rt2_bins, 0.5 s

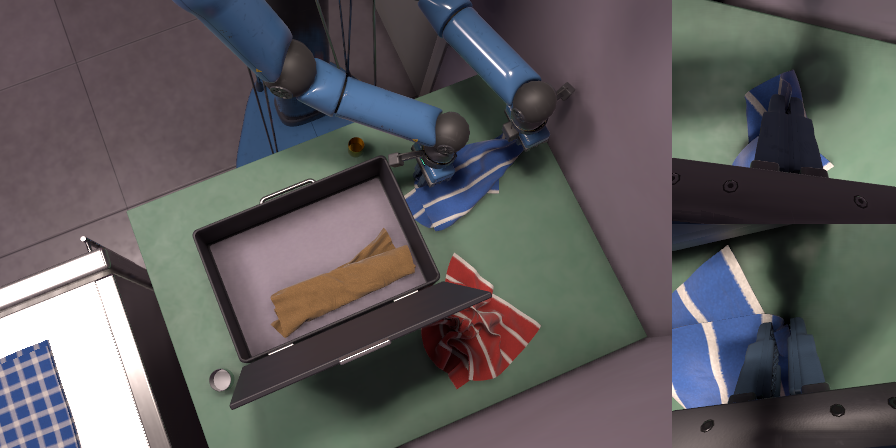R 363 121 15, 4 -12 -99, -100 -2 -4, 13. L 372 341 72, -1 20 -98, 100 4 0, 3. Base. Camera 674 -210 1339, -21 8 -97, 37 93 0

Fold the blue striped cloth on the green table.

0 132 128 128 129 127 128 238 128 128 128 128 128 128 255 128 128 128
